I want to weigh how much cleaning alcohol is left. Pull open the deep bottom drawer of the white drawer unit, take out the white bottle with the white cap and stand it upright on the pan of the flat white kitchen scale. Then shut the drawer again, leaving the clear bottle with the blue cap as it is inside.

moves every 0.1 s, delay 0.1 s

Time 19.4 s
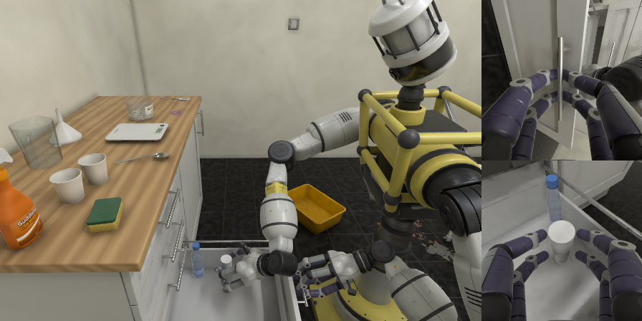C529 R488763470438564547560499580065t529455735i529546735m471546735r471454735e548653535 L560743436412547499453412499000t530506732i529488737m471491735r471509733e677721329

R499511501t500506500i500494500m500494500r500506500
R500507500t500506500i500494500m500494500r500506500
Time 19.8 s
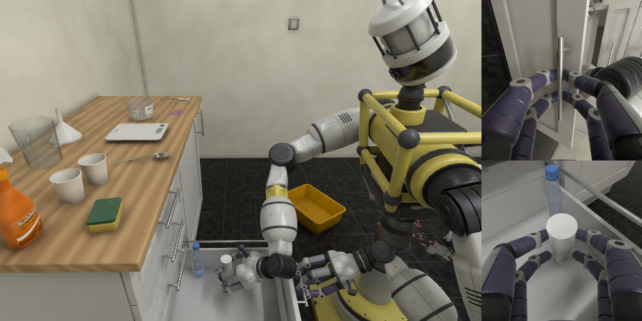C529 R487767470438564546559500581050t529463735i529539735m471539735r471461735e549656534 L560743436412547499453412499000t530506732i529488737m471491735r471509733e677721329

Rt500506500i500494500m500494500r500506500
Rt500506500i500494500m500494500r500506500
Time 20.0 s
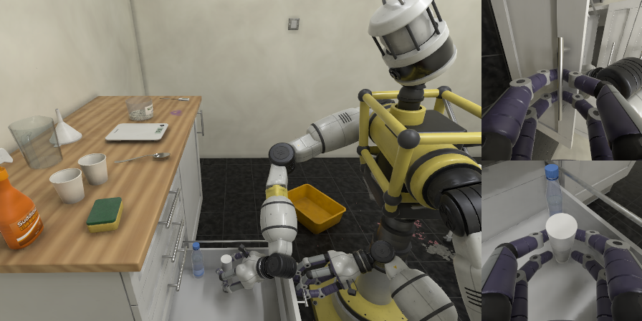C529 R487767470438564545559500581041t529467735i529534735m471534735r471466735e549656535 L560743436412547499453412499000t530506732i529488737m471491735r471509733e677721329

Rt500501500i500494500m500494500r500506500
Ri500499499m500494499r500506499
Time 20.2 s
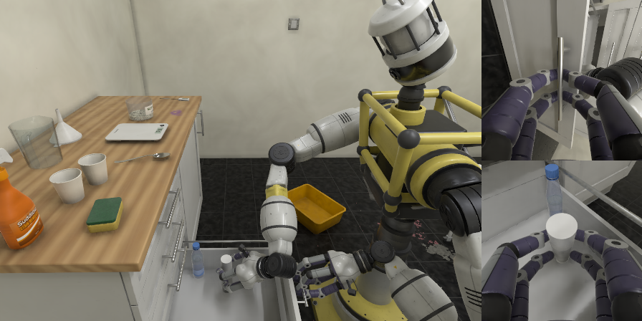C529 R487767470438564545559500581039t529468735i529533735m471532735r471469735e549656535 L560743436412547499453412499000t530506732i529488737m471491735r471509733e677721329

Rm500499499r500506499
Rt500509497i500491497m500492497r500508497
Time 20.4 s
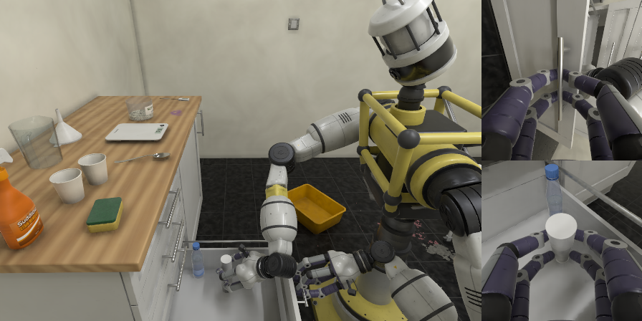C529 R487767470438564545559500581040t529467735i529533735m471531735r471470735e549656535 L560743436412547499453412499000t530506732i529488737m471491735r471509733e677721329

Rt500513496i500483495m500485495r500515495
Rt500513496i500481495m500483495r500515495
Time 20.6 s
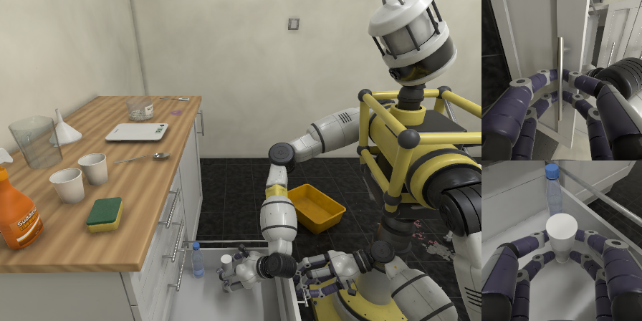C529 R487767470438564545559500581037t530470735i529532735m471530734r471472734e549656535 L560743436412547499453412499000t530506732i529488737m471491735r471509733e677721329

hold
Rr500512496
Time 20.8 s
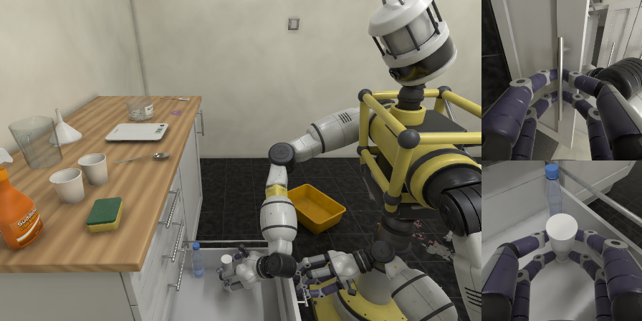C529 R487767470438564545559500581037t530470735i529532735m471527734r471475733e549656535 L560743436412547499453412499000t530506732i529488737m471491735r471509733e677721329

Rt500513496i500481494r500511496
Rt500515495i500479493m500486495r500513495
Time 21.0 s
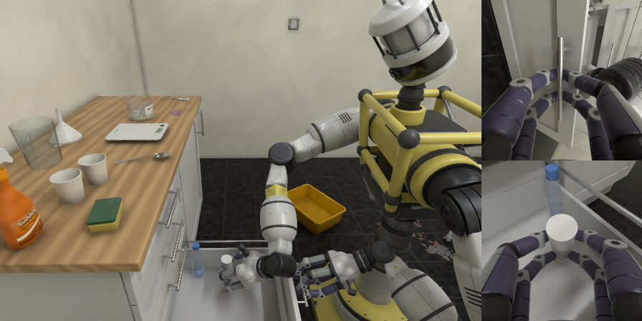C529 R487767470438565545559500581037t530470735i529532735m471526734r471475733e549656535 L560743436412547499453412499000t530506732i529488737m471491735r471509733e677721329

R500498500500500500500t499516494i500476492m500484494r500516494
R500494500t499517494i500475491m500483494
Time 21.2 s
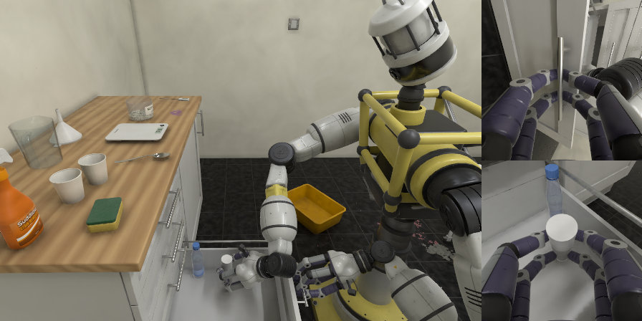C529 R487767470438565545559500581036t530470735i529532735m471526733r471475733e549656535 L560743436412547499453412499000t530506732i529488737m471491735r471509733e677721329

R500487501499500499500r500516494
R502479501498500498500
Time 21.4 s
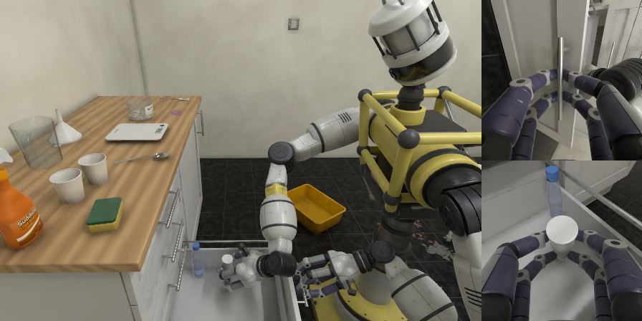C529 R487765470438565545559500581036t530470734i529532735m471526733r471475733e549655536 L560743436412547499453412499000t530506732i529488737m471491735r471509733e677721329

R503471500498500497500
R503467499499500497500
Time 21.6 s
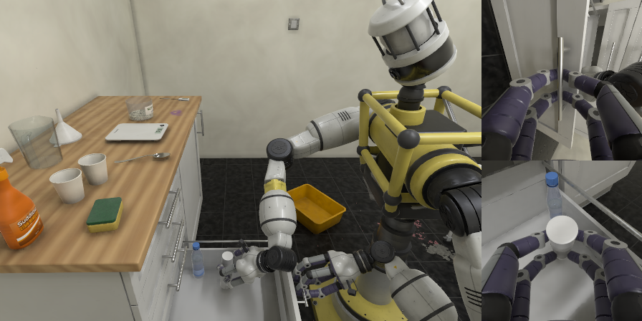C529 R488760470439567543558501581036t530470734i529532735m471526733r471475733e547652538 L560743436412547499453412499000t530506732i529488737m471491735r471509733e677721329

R502473500499501497500
R501480500
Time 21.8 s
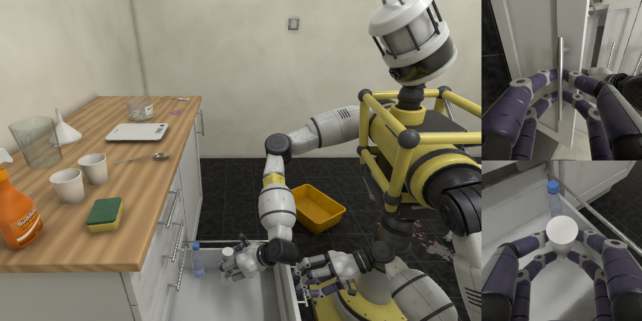C529 R489753470441569542558501582036t530470734i529532735m471526733r471475733e545648542 L560743436412547499453412499000t530506732i529488737m471491735r471509733e677721329

R501491500
R500496500
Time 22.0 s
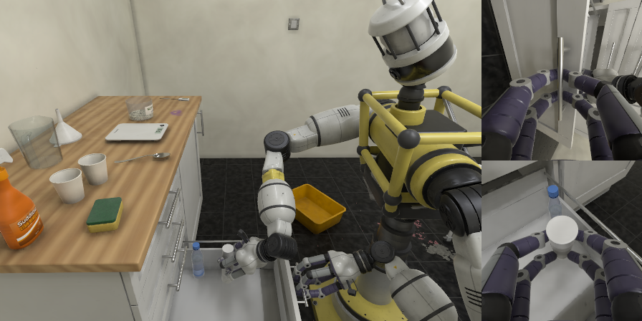C529 R489750470442570541558501581036t530470734i529532735m471526733r471475733e544645543 L560743436412547499453412499000t530506732i529488737m471491735r471509733e677721329

R500499500
hold
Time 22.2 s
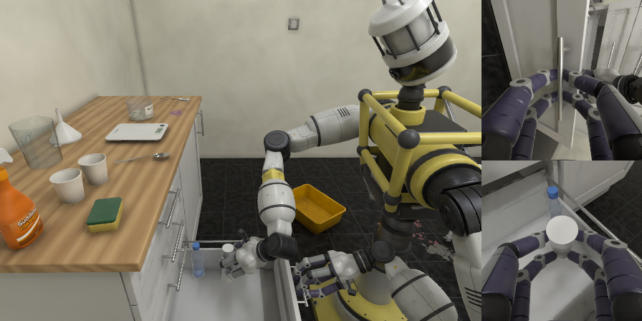C529 R489750470442570542559500581036t530470734i529532735m471526733r471475733e544645543 L560743436412547499453412499000t530506732i529488737m471491735r471509733e677721329

hold
R499494501
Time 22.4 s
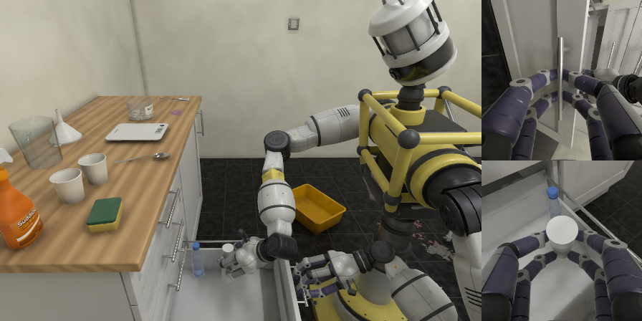C529 R489750470442569542559500581036t530470734i529532735m471526733r471475733e544645543 L560743436412547499453412499000t530506732i529488737m471491735r471509733e677721329

R499486502500499499500
R497472504500498498500
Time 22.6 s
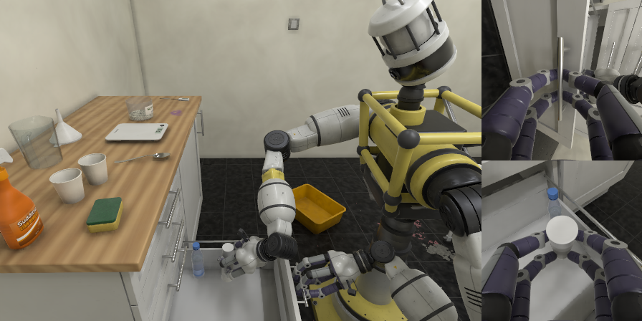C529 R489748470442569542559500581036t530470734i529532735m471526733r471475733e544644543 L560743436412547499453412499000t530506732i529488737m471491735r471509733e677721329

R495460507500497498500
R494451508499496498500
